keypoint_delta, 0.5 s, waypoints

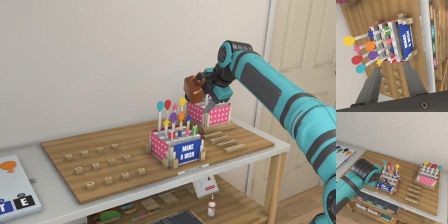R 133 384 1120, -30 83 48, 44 56 -70, 38. Base. Camera 654, 1 35 94, 100 -4 0

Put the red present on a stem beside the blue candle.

done
